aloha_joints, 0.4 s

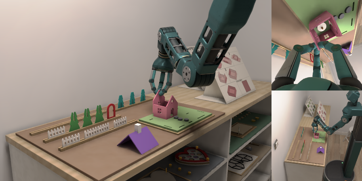R joints 35 27 97 -7 -100 -147, 458 -234 919, 2 31 -95, -39 88 28, 0, tips 0 -7 151, 10 6 152, -6 3 151. Torso joints 692. Base. Camera -107 744 1193, 56 -80 -23, -82 -57 -1
[0.611, 0.475, 1.694, -0.120, -1.749, -2.574, 0.00, 0.000, -0.007, 0.151, 0.010, 0.006, 0.152, -0.006, 0.003, 0.151, 0.692, 0.000, 0.000, 0.000]

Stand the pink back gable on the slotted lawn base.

[0.613, 0.465, 1.670, -0.118, -1.719, -2.572, 0.03, 0.000, 0.007, 0.143, -0.009, -0.006, 0.139, 0.012, -0.007, 0.139, 0.692, 0.000, 0.000, 0.000]
